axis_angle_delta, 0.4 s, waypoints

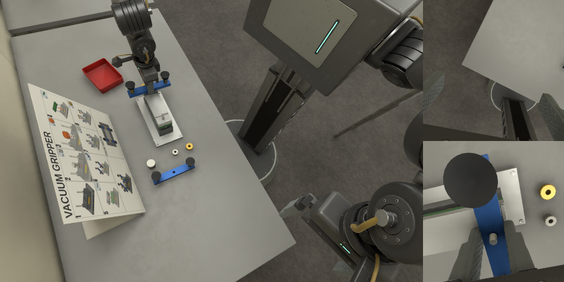R 441 -302 133, 0 0 -100, -27 -96 0, 25. L 533 342 434, 0 0 -100, 0 -100 0, 110. Base. Camera 714 206 840, -38 -25 -89, -73 67 12

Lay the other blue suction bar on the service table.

right position: -1.0 -1.5 4.2; rotation: -0.74 0.61 0.28 0.1; gripper: 1.5
left position: -0.1 0.0 0.0; rotation: -0.45 -0.89 0.03 0.1
base: 0.0 0.0 0.0
